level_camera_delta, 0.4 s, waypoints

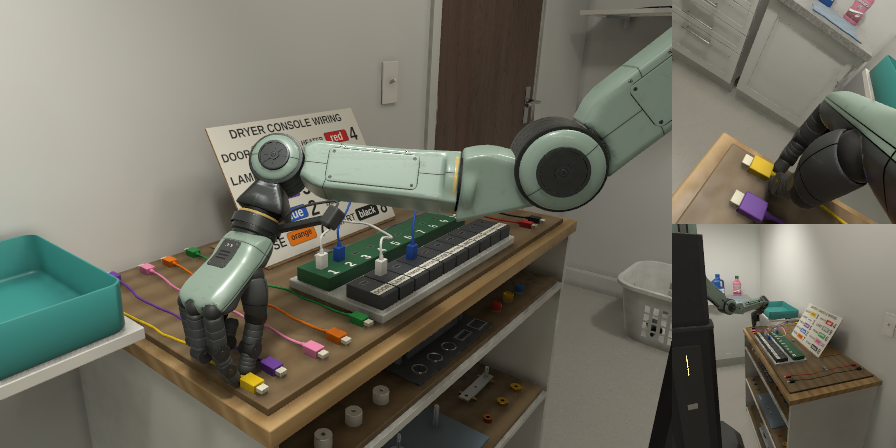R -122 385 589, 8 99 -7, -66 0 -75, 0, tips 19 45 149, 22 67 151, 8 52 90, -14 48 80. Base. Camera 1267, 0 32 95, 100 0 0

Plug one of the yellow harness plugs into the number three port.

R565506444500500500500t500500500i500500500m500500500r500500500 B500500500
